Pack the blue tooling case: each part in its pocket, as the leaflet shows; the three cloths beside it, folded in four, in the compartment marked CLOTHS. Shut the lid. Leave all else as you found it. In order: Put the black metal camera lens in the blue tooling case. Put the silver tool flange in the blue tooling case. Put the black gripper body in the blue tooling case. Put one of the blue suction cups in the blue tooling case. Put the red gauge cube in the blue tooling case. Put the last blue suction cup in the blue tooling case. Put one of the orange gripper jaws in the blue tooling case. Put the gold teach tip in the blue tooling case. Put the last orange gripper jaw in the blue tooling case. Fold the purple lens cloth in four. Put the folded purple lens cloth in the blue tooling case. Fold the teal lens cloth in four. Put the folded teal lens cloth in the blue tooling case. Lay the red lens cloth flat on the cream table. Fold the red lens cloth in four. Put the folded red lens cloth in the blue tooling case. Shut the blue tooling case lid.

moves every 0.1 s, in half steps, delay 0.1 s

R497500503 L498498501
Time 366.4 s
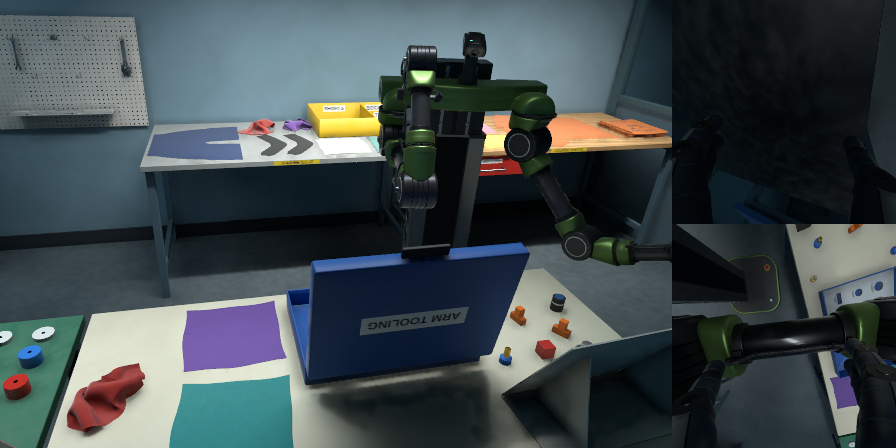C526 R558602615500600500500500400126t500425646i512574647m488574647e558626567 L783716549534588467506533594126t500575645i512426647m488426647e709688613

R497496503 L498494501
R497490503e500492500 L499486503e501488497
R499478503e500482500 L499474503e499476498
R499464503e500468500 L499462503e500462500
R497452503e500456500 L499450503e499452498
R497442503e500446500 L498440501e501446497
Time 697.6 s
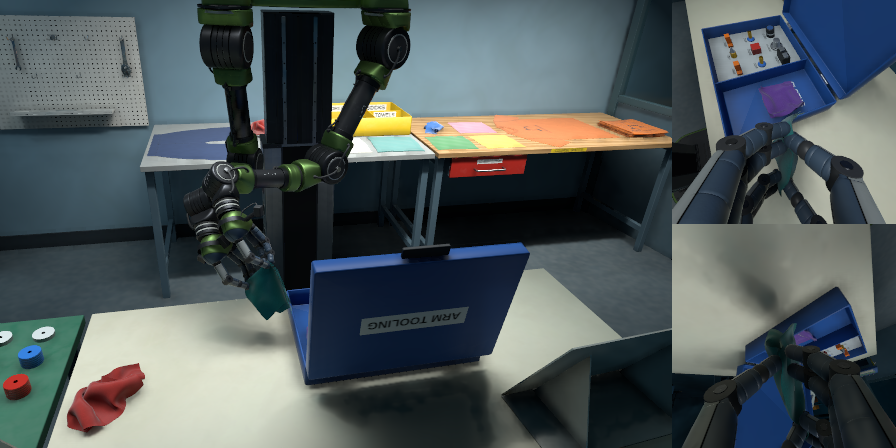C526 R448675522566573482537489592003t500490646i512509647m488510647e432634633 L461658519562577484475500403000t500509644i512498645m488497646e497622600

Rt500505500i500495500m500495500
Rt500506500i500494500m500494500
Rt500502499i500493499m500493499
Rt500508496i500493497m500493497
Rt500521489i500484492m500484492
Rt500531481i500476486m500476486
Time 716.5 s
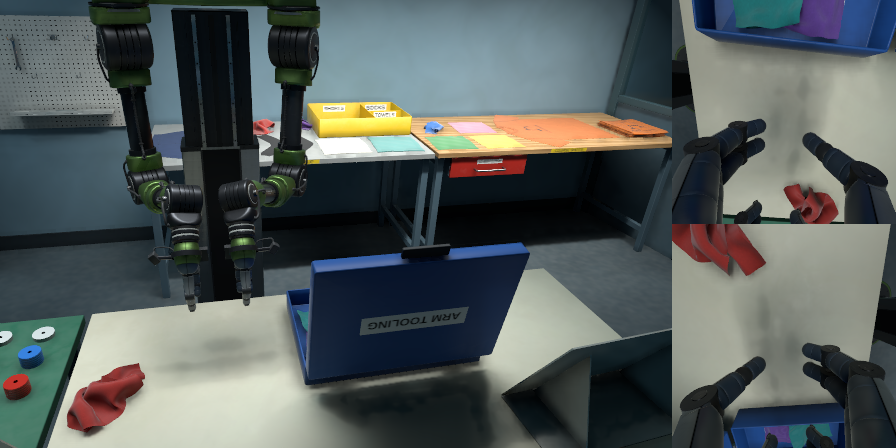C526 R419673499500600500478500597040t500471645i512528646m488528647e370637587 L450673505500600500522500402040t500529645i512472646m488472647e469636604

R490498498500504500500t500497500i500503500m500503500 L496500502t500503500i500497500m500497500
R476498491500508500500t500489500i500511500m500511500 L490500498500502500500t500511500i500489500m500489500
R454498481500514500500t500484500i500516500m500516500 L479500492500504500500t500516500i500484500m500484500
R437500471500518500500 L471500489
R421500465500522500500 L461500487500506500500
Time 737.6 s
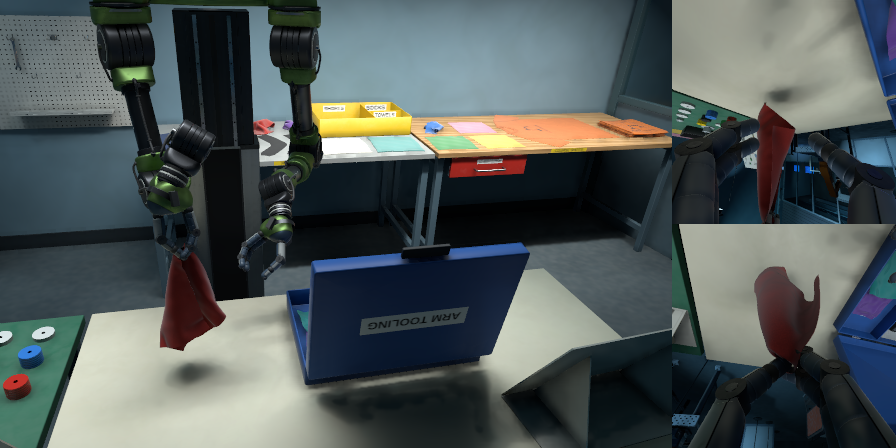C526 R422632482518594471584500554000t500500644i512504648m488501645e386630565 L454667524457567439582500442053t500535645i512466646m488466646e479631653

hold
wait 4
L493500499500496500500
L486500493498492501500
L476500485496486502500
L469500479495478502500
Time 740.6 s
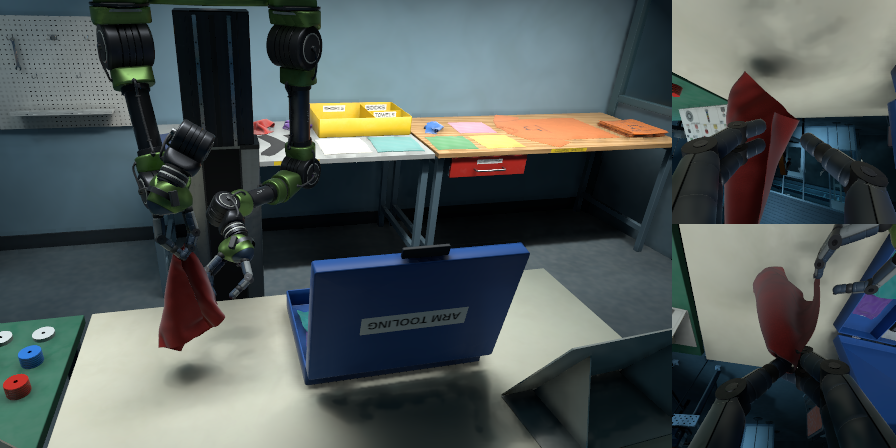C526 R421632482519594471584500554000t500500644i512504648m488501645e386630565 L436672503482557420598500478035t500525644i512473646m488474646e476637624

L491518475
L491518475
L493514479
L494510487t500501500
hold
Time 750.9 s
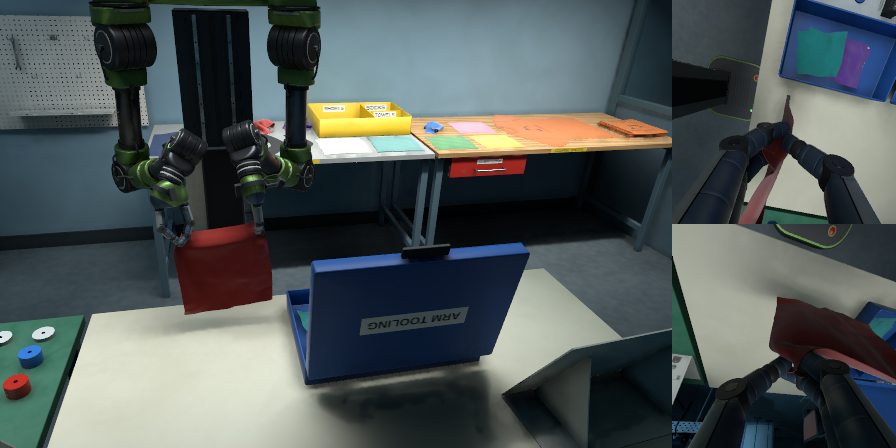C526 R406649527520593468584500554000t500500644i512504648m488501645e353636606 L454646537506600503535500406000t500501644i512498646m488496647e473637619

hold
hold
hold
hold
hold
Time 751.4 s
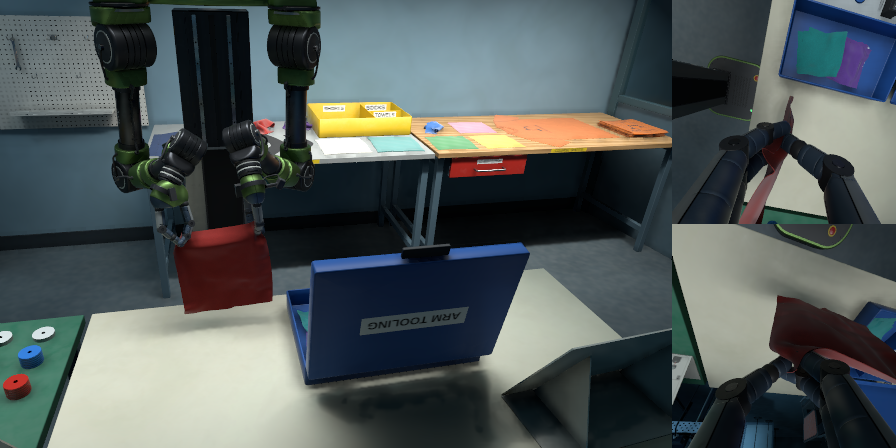C526 R406649527520593468584500554000t500500644i512504648m488501645e353636606 L454646537506600503535500406000t500501644i512498646m488496647e473637619

hold
hold
hold
hold
hold
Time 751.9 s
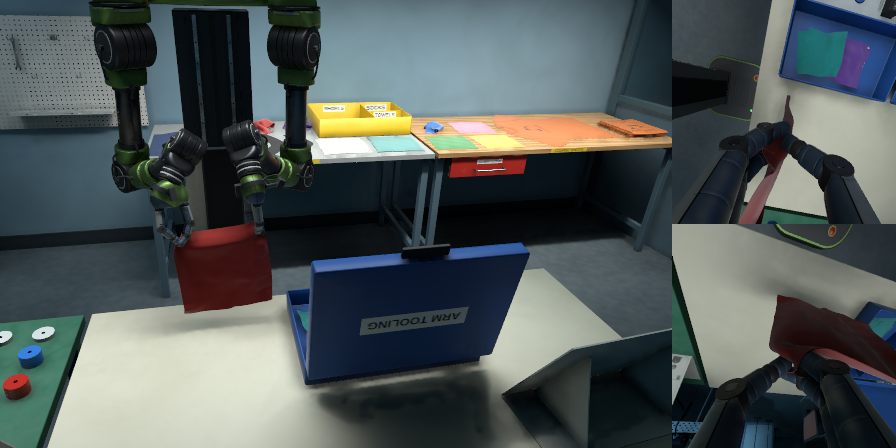C526 R406649527520593468584500554000t500500644i512504648m488501645e353636606 L454646537506600503535500406000t500501644i512498646m488496647e473637619

hold
hold
hold
hold
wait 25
R499510507 L499510507
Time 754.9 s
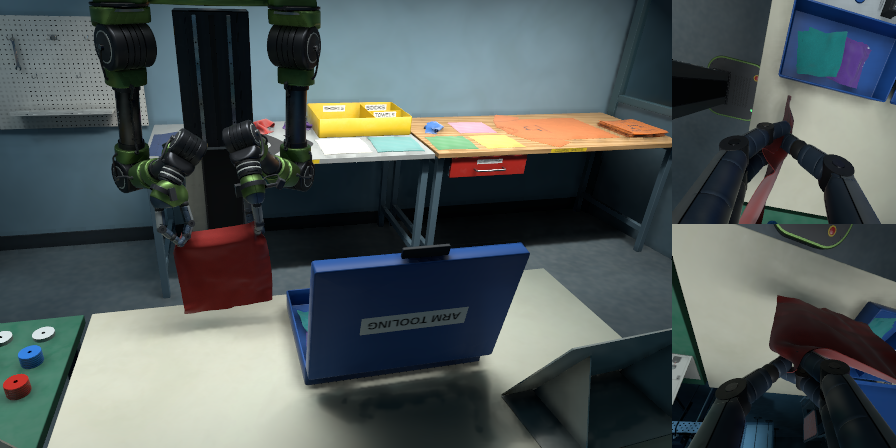C526 R406649527520593468584500554000t500500644i512504648m488501645e353636606 L454646537506600503535500406000t500501644i512498646m488496647e473637619

R498522510 L499522512498500501500
R496534515 L500534515499500503500
R496542515 L501542517
R498544505502502499500 L504546505502500504500
R500544491503504501500 L506546489504502505500
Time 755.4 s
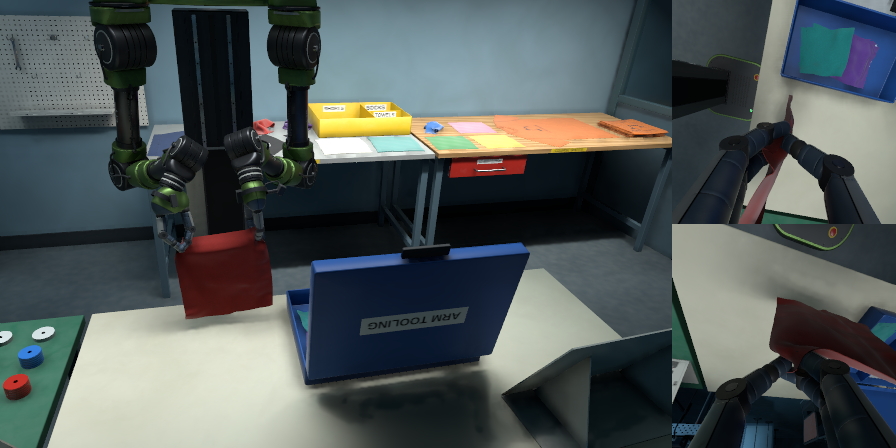C526 R406655529520593468584500554000t500500644i512504648m488501645e350635609 L454652539505600502535500406000t500501644i512498646m488496647e475637623

R504542474503506501500 L509544472507502506500
R508542464503508503500 L513542459508504508500
R510542458503508503500 L513544455508502508500
R511542456503510503500 L512546453507502506500
R511544456503510501500 L512546453508502503500
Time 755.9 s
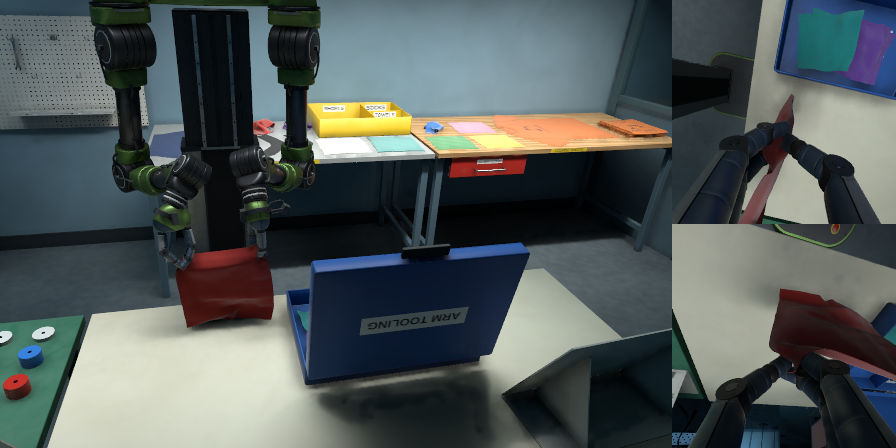C526 R407665522517594470587500550000t500500644i512504648m488501645e353636607 L456662532501600508533507406000t500501644i512498646m488496647e474637622

R511544456504510500500 L513548455508502503500
R509544457504510500500 L512546453508502503500
R509544457505510502500 L512548453507502506500
R509544457503510503500 L511546451506502504500
R511542456503510503500 L511548451506500504500
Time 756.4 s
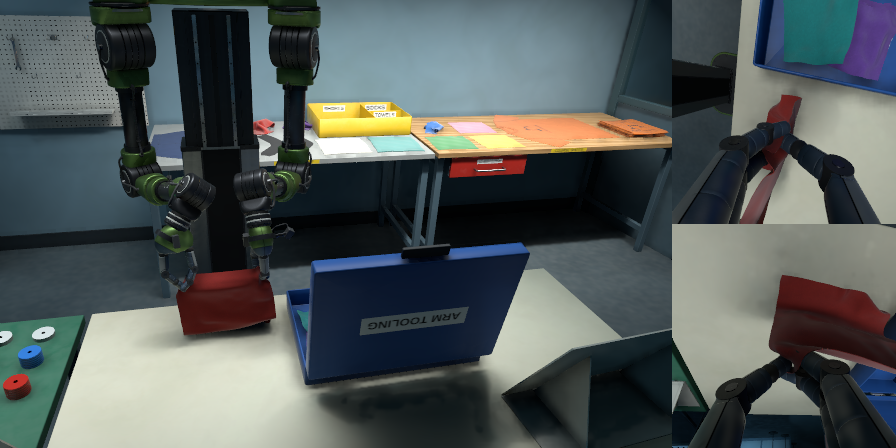C526 R409675513514595472590499543000t500500644i512504648m488501645e360637600 L458672522498599514532514406000t500501644i512498646m488496647e471637613

R511542456503510503500 L512548453508500503500
R511542456505510502500 L512548453509502505500
R509544457504510500500 L512546453509502505500
R509544457504510500500 L511546451506502504500
R509544457503510501500 L509546452506502504500
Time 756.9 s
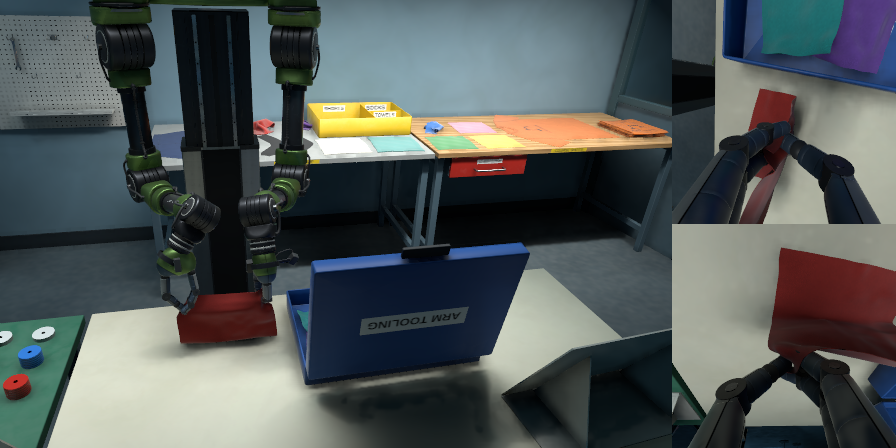C526 R412684503511596475593499536000t500500644i512504648m488501645e368637592 L460682512495598521530521407000t500501644i512498646m488496647e470636603

R511542456503510503500 L509546452506502504500
R511542456503510503500 L510546454508500503500
R511542456503510503500 L512548453508500503500
R511542456505510502500 L512548453508502503500
R509542457505510502500 L511548451507502506500
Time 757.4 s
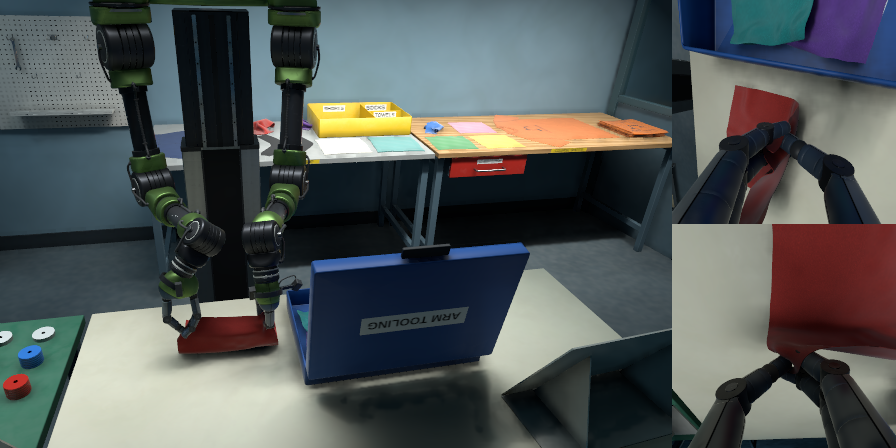C526 R414694493507597477596500529000t500500644i512504648m488501645e375636582 L463693501493596527529528408000t500501644i512498646m488496647e470633590

R509542457504510500500 L511546451507502506500
R509542457504510500500 L512544453506502504500
R510540458504510500500 L511540456508502503500
R510536458505512502500 L509536457508502503500
R509530461505512502500 L508532459508502503500
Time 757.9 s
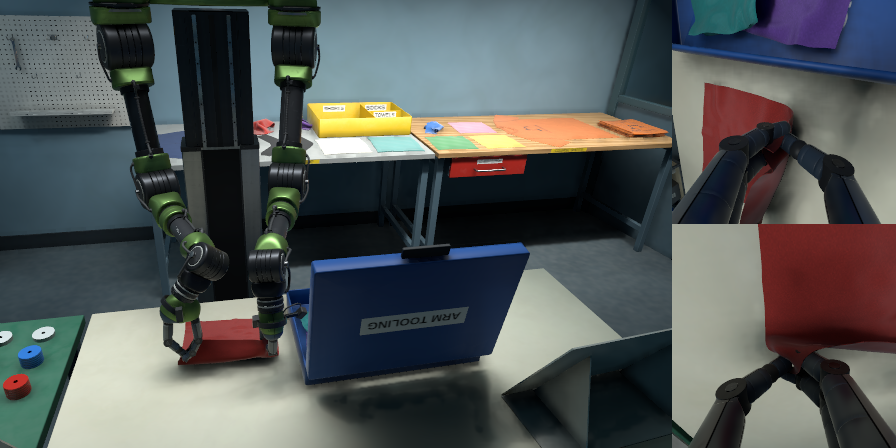C526 R416703483505598480597500522000t500500644i512504648m488501645e382632570 L465703491490594533526535410000t500501644i512498646m488496647e470626575

R508526464505512502500 L507528462508502503500
R508520468505510502500 L509524465507502501500
R506516475504510500500 L507518473505502502500
R504508485
L502502495
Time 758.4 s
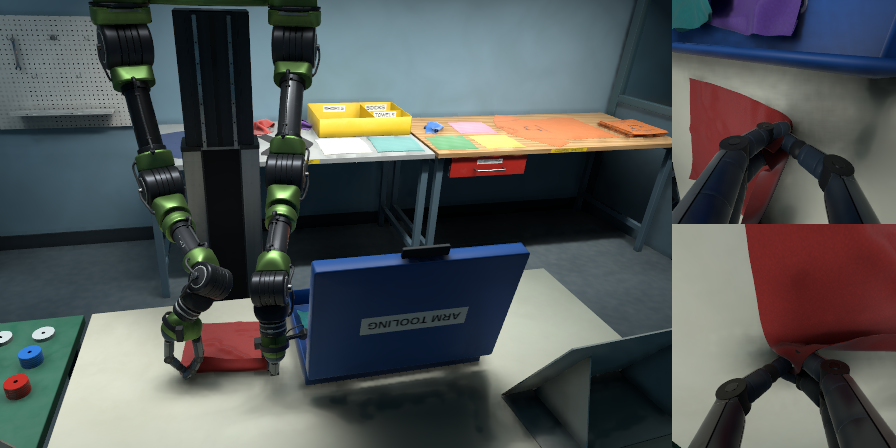C526 R418709476502599484599500514000t500500644i512504647m488501645e389626558 L467709483489591539525541412000t500501644i512498646m488496647e471614557

hold
R499498503500500500500
hold
hold
hold
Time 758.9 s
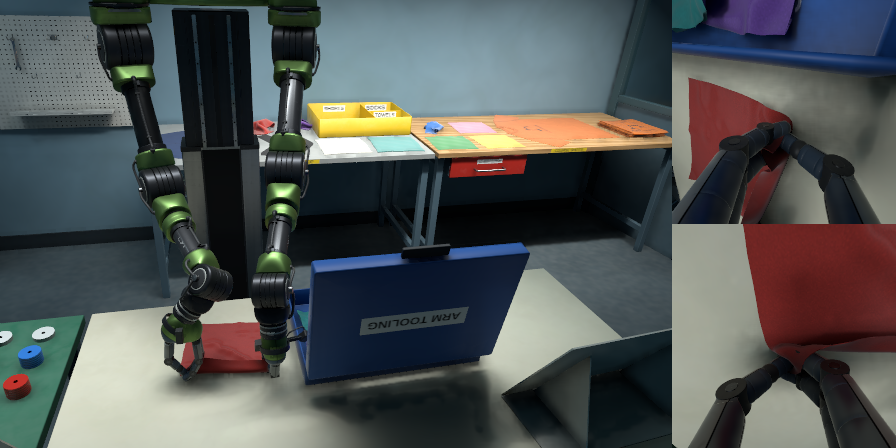C526 R418709476502599484599500514000t500500644i512504647m488501645e390625556 L467709483489591539524541412000t500501644i512498646m488496647e471611554

hold
hold
L500496504
hold
L500496504
hold
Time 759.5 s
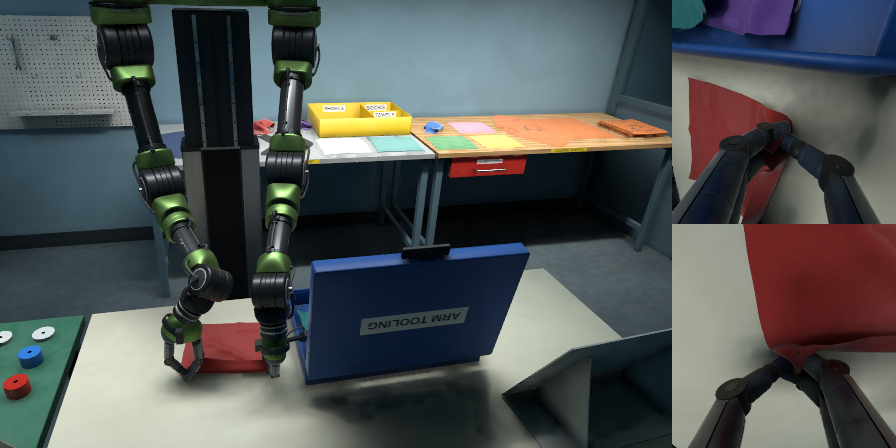C526 R418709476502599484599500514000t500500644i512504647m488501645e390625556 L467709483489591539524540412000t500501644i512498646m488496647e471611554

hold
hold
Rt500523484i500476486m500483490 L501496502497500499500t500477485i500519488m500521488
R498498501t500506494i500492494m500498497 L501496497495500498500t500494494i500504495m500506494
R497498499t500486500i500510498m500514500 L500498496493500499500t500514501i500487500m500489499
Rt500479501i500516499m500518501 L501498493492500497500t500521502i500482500m500483500
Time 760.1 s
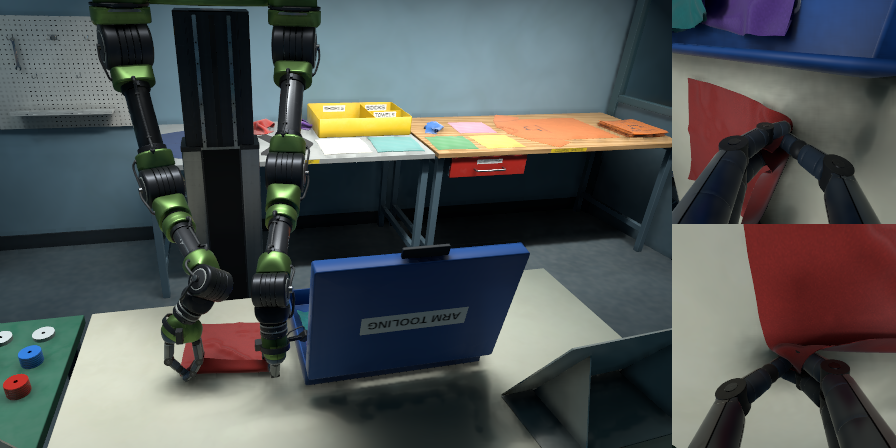C526 R418709476502599484599500514000t500499644i512504647m488501645e390625556 L467709482489592538525539411000t500501643i512498646m488496646e471612555

R499498498t500476503i500519500m500517502 L502498495492500497500t500524504i500478502m500482501
R499498498t500486502i500512501 L502498495t500514502i500487501m500489501
Rt500496501i500505501 L499498498496500500500t500505501i500495501m500496501
R498498501t500501500 L500500500t500503501i500501500
Ri500499500m500501500 Lt500503501i500501500m500501500
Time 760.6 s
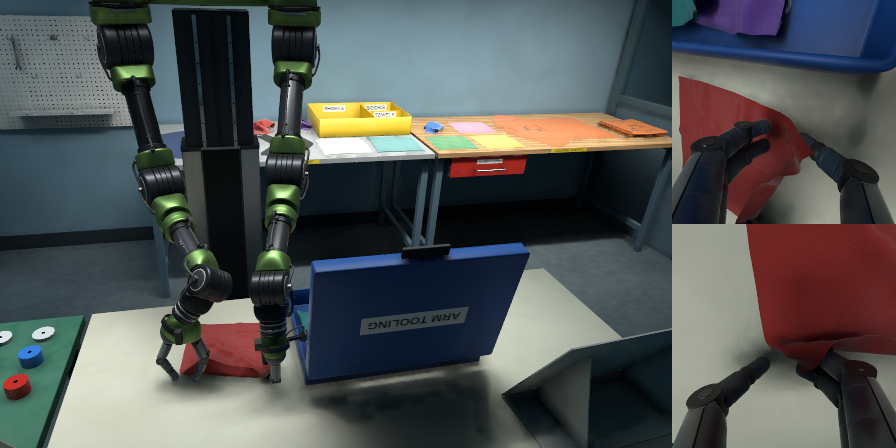C526 R418709475502599484599500514028t500476646i512522646m488520646e390624555 L467709480491594534525535410026t500521645i512478647m488478647e471614557

Ri500499500 Lt500504501
hold
Lt500505502
hold
Lt500506502
Rt500495500i500505500m500506500 L499500503499500498500t500511501i500496500m500495500
R499496498t500487500i500514500m500514500 L500500500495500498500t500522500i500487500m500487500
R497494493500498500500t500485500i500516500m500516500 L502500495490500498500t500528500i500485500m500485500
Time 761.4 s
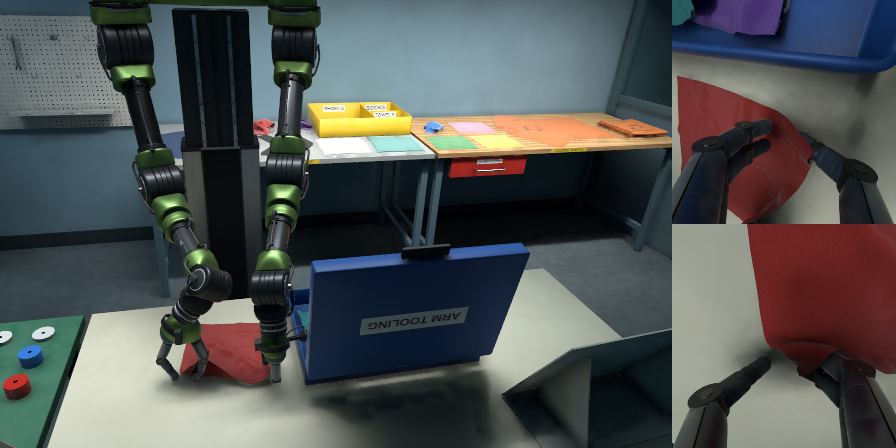C526 R417709475502599484599500514029t500476645i512522647m488522646e390624555 L467709480491594533525534409026t500521645i512478647m488478647e471614557

R494488487500494500500 L503500488483500497500t500528499i500488500
R494484483500492500500 L505500482480500494500t500524499m500494500
R494474483500488500500m500502500 L505492482477500493500t500519499
R495464485500484500500 L505480487478500495500t500511500
R495454494500480500500 L501462493480500496500t500500501
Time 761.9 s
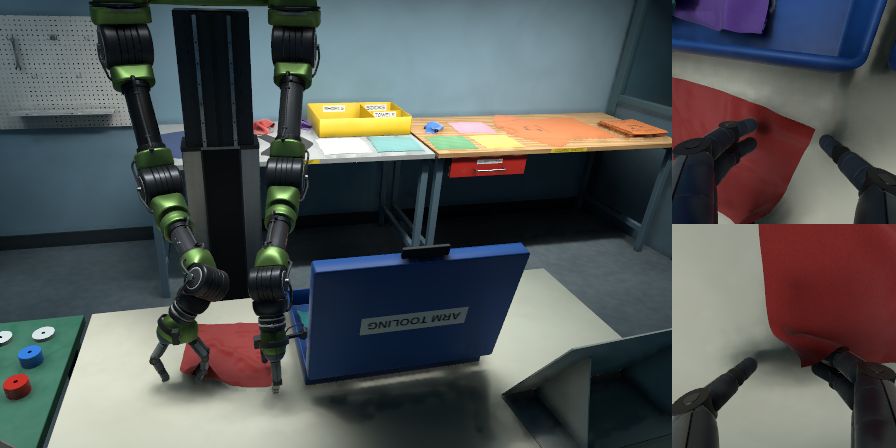C526 R417706472503599485598500518059t500462645i512537647m488537646e390624554 L468708477494598521526522406071t500551644i512463647m488463647e470619563

R495448502500476500500 L499448503485500496500t500488502
R493444510500472500500 L496442511487500495500t500486501
R493446514501468502500 L494444516489500496500t500489501
R495450518502462504500 L492450521490500498500t500494500
R496456521502458504500 L492456526493502499500
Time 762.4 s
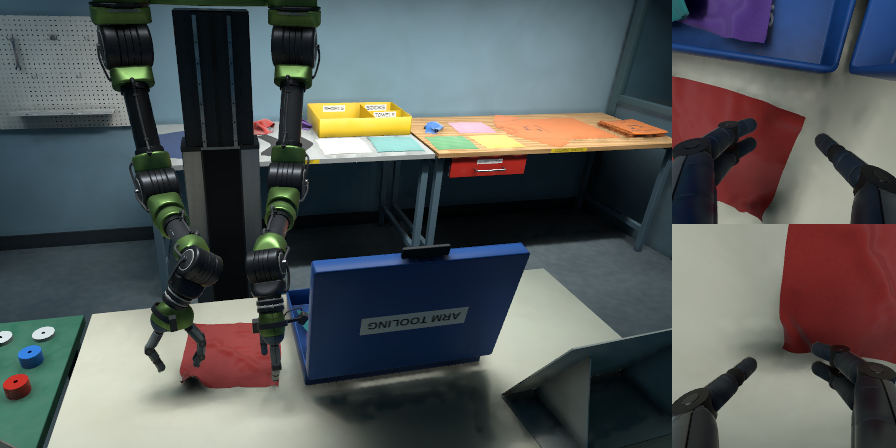C526 R416696472505599486594500535059t500462645i512538647m488537647e386628560 L468698476497600509527510404062t500541646i512462647m488463647e470626573

R497464528502456504500 L492462530495502498500
R497470532502454505500 L491466533
R496472535502454505500 L490470535497502499500
R496474535502454505500 L488472536
R495476537502454505500 L488472536497502499500
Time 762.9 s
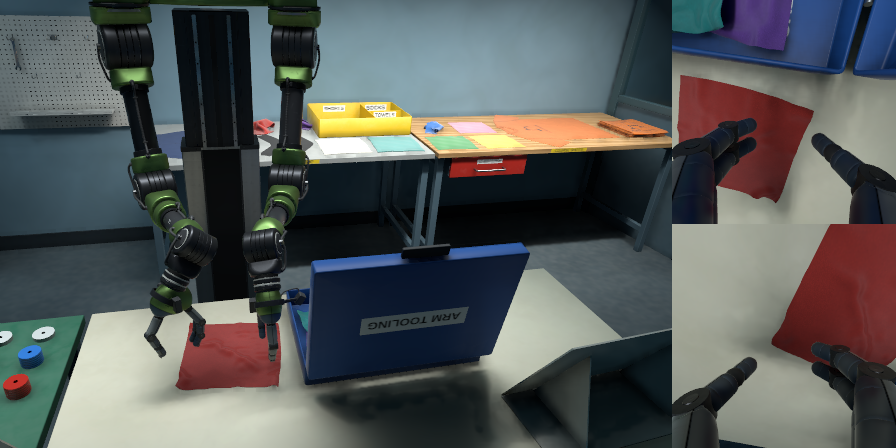C526 R415688477506599490577502563059t500462645i512538647m488537647e381632569 L466690482499600505526505403059t500539645i512462647m488463647e470630583

R497478537502454505500 L487474539497502499500
R496476535502456505500 L487474539
R496476535504456505500 L488474538498502501500
R496476535504456505500 L488472536498502501500
R496476535504454505500 L488472536497502499500
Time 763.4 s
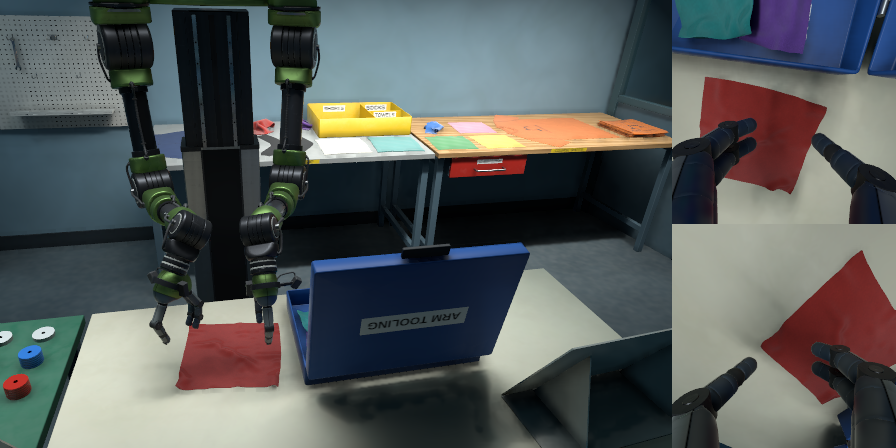C526 R414684485505600494552503585059t500462645i512538647m488537647e376635577 L464685490499600503524503403059t500539645i512462647m488463647e469633591

R496476535504454505500 L486472537497502499500
R497476537502454505500 L488472538
R498476536502454505500 L488474538498502501500
R498478534504456505500 L490474535497502499500
R498480529503460503500 L489476534
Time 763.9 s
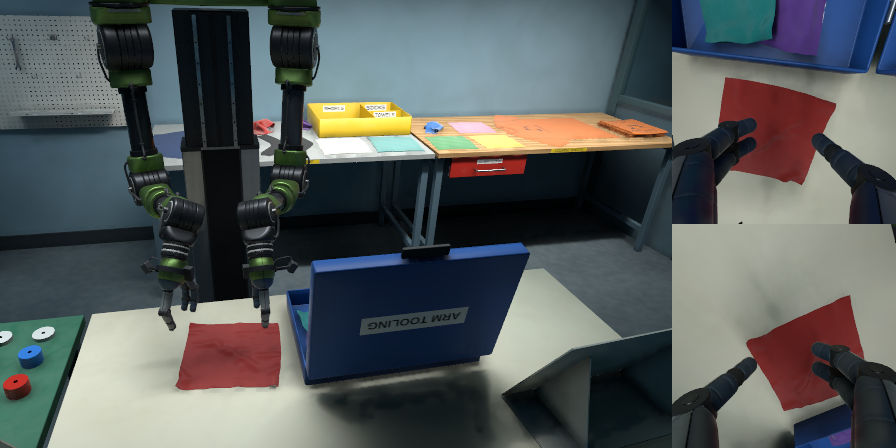C526 R413679492502600498521502598059t500462645i512538647m488537647e372636584 L461679497499600501523501403059t500539645i512462647m488463647e470635599

R497482528503466503500 L491478528
R496486521501474502500 L493484523500502500500
R498490516501482502500 L496488515
L498494510
hold
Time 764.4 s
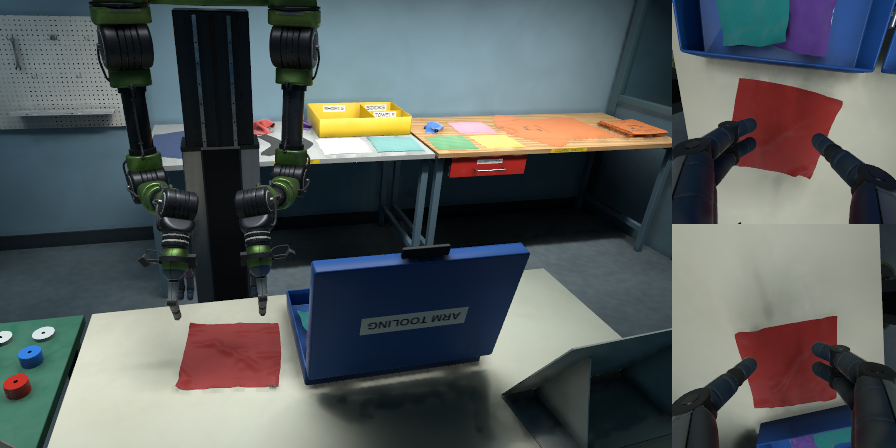C526 R413675497500600500497500600059t500462645i512538647m488537647e369637588 L459675502500600500522500402059t500539645i512462647m488463647e470636603

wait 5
L500500500
hold
hold
hold
Rt500501500i500499500m500499500 L499500503t500499500i500501500m500501500
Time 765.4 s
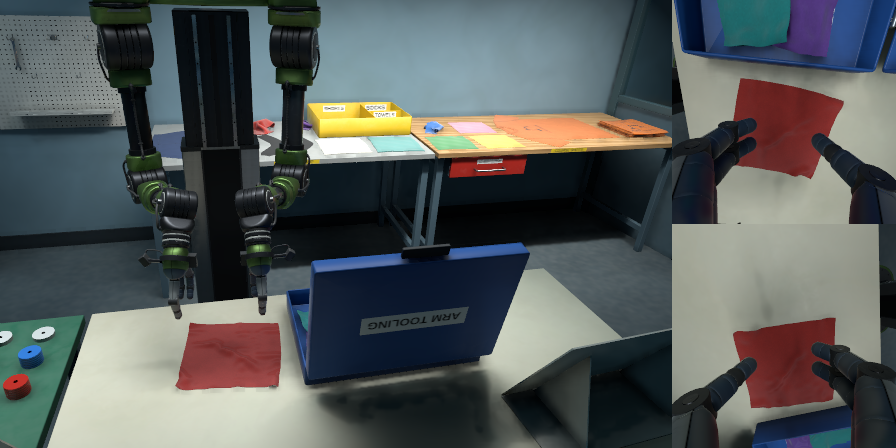C526 R413675497500600500496500600059t500462645i512538647m488537647e369637588 L459675503500600500522500402059t500539645i512462647m488463647e470636603

R501508502t500509500i500491500m500491500 L503508501t500491500i500509500m500509500
R503520501500498500500t500512500i500488500m500488500 L505520502500504500500t500488500i500512500m500512500
R505540502t500512500i500488500m500488500 L513542499500508500500t500488500i500512500m500512500
R509558500t500503499i500497499m500498499 L518560496500512500500t500497499i500503499m500503499
R512580501500498500500t500513496i500490497m500490497 L523582492498514501500t500487496i500510497m500510497
R512594501t500502500i500498500m500498500 L525594491498516501500t500498500i500502500m500502500
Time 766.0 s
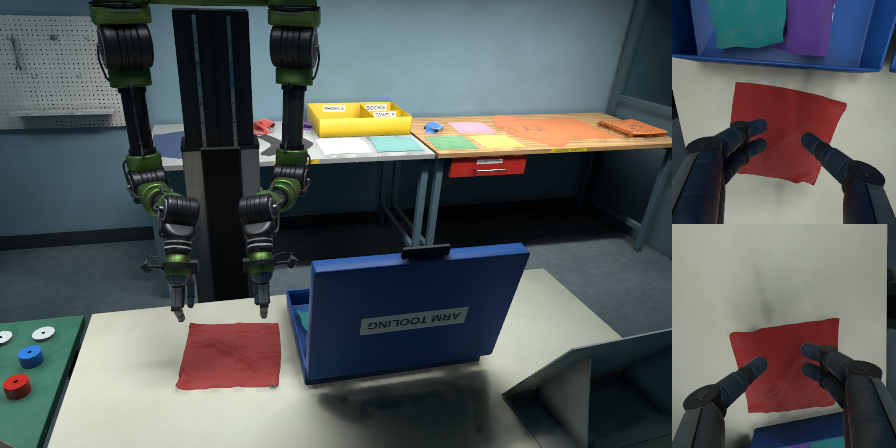C526 R414681497500600500495500600036t500474645i512526647m488526646e369637588 L461681502500600501518501402036t500527645i512474647m488474647e470636604

R512596501t500511497i500491498m500491498 L524594494498514501500t500488497i500510498m500510498
R510588502t500498502i500500501m500500501 L518584496500512500500t500501502i500500501m500500501
R505570502t500504500i500496500m500496500 L513570499t500494499i500505499m500505499
R502556504500498500500t500513495i500489497m500490497 L504556500t500504502i500498501m500497501
R499546503502498499500t500497501i500501501m500501501 L501546502i500498501m500498501
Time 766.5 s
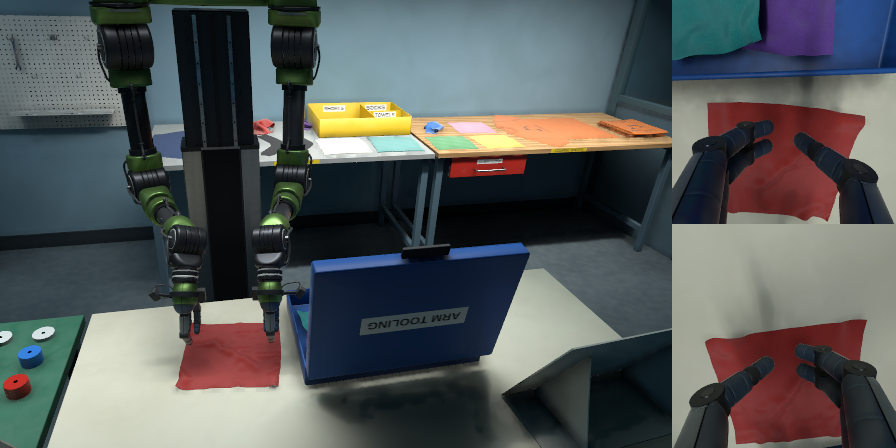C526 R416700497499600500494499600023t500481644i512520646m488520645e370637588 L465700501500600501509501400021t500519644i512481645m488481645e471636604

R499540503 L501540502500500500500
R499534503 L501532502
R501526502 L501526502
R500518500 L499518503
R500514500 L498514501
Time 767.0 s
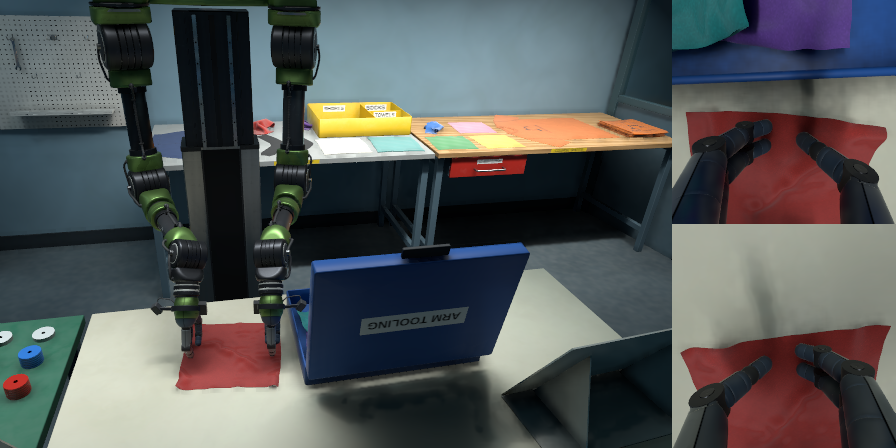C526 R416709497500600502493498600026t500478645i512520646m488521646e370637587 L466708501500600501508501400026t500522645i512479646m488479646e471636602

hold
R499504503
L501502502
Lt500501500
hold
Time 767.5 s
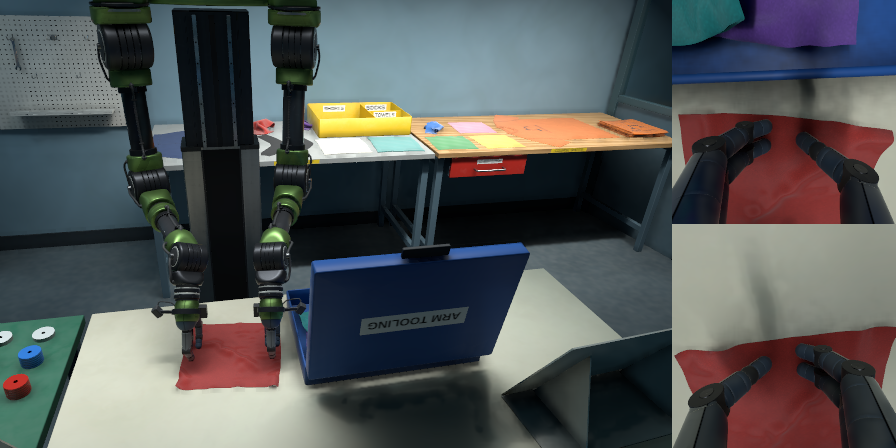C526 R416710497500600501493499600026t500478645i512521647m488521646e370637586 L466710501500600501508501400025t500521645i512479646m488479646e471636602

hold
Rt500504500i500495500m500496500 Lt500496500i500504500m500505500
hold
Ri500495500m500495500 Li500504500
Rt500504500i500495500m500495500 Lt500496500i500504500m500505500
Ri500495500m500496500 Li500504500m500505500
Rt500504500i500495500m500495500 Lt500496500i500504500m500505500
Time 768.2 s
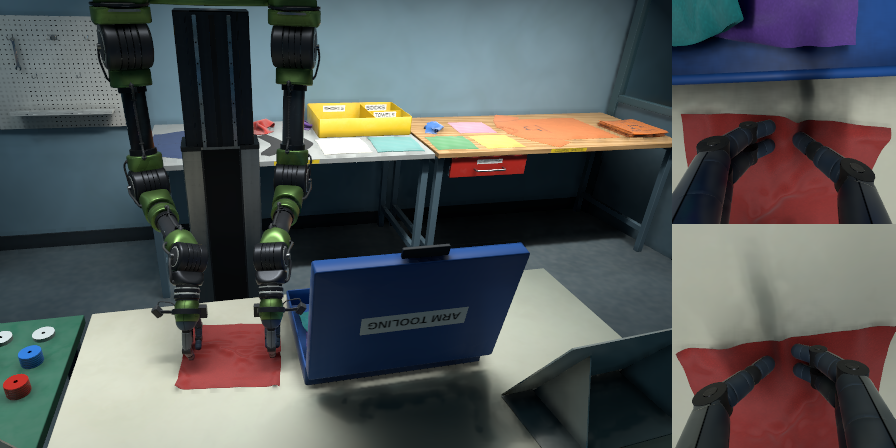C526 R416710497500600501493499600017t500482645i512516647m488516646e370637586 L466710500500600501508501400017t500517645i512483646m488484647e471636602

Rt500504500i500495500m500495500 Lt500496500i500504500m500505500
Ri500495500m500495500 Li500504500m500505500
Rt500504500i500495500m500495500 Lt500496500i500504500m500505500
Ri500495500m500495500 Li500504500m500505500
Rt500504501i500495500m500495500 Lt500496500i500504500m500505500
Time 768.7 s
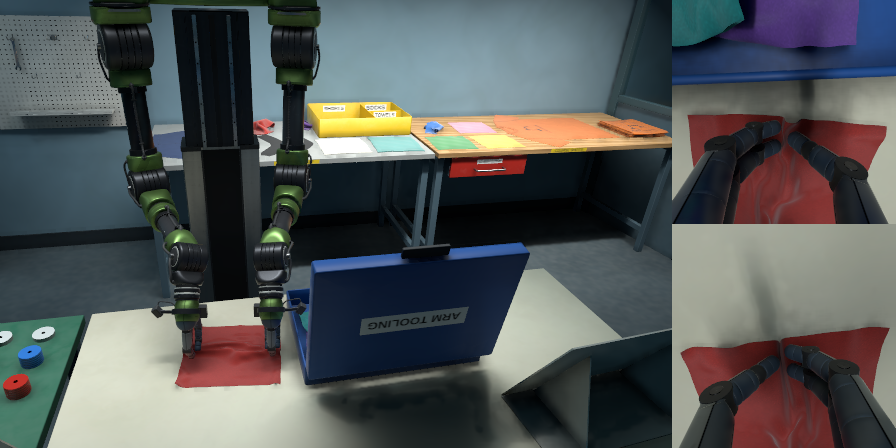C526 R416710497500600501493499600005t500487645i512509646m488509647e370637586 L466710501500600501508501400005t500512645i512489646m488491647e471636602

Rt500504501i500495500m500495500 Lt500496500i500504500m500505500
Rt500504500i500495500m500495500 Li500504500m500505500
Rt500505500i500495500m500495500 Lt500496500i500504500m500505500
Rt500507497i500494497m500495497 L499502503t500495500i500505500
Rt500519490i500485492m500486492 Lt500499500i500505500m500501499
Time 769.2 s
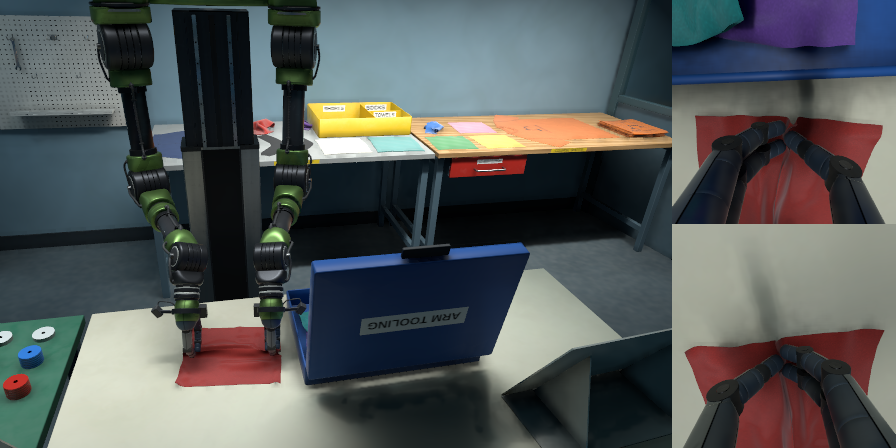C526 R416710497500600501493499600000t500491646i512504648m488503648e370637586 L466710500500600501508501400000t500509646i512494647m488496648e471636602

Rt500529482i500477487m500477487 Li500506499
Rt500531480i500475485m500475486 Lt500487494i500510495m500512495
Lt500476486i500517490m500521489
Lt500468479i500524485m500527484
Li500523486m500525485
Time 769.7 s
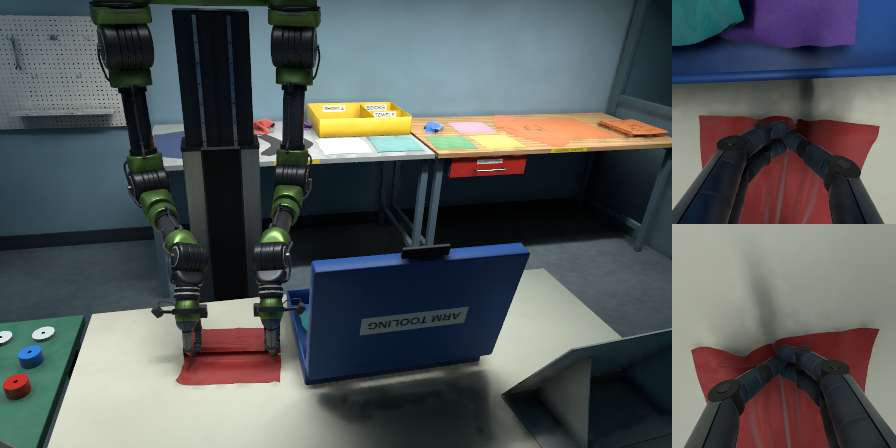C526 R416710497500600501493499600000t500493645i512502646m488502646e370637586 L465710500500600501508501400000t500508646i512496647m488498647e471636602

Lt500470481
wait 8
R499492503 L501492502
R499482503 L501480502
R501470502 L501470502
R501464502498500501500 L499462503497500499500
